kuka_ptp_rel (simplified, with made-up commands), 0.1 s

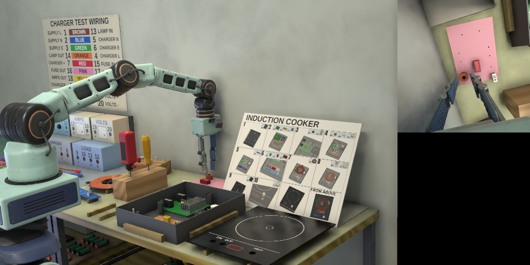R joints -8 74 -25 37 25 72 83, 725 5 62, 0 0 -100, -100 1 0, 39. Torso joints 378. Base. Camera -723 -1324 613, 71 67 -21, 67 -74 -7

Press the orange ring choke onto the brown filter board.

PTP_REL {A1 0.04, A2 0.36, A3 0.10, A4 0.29, A5 0.05, A6 -0.65, A7 -0.14}
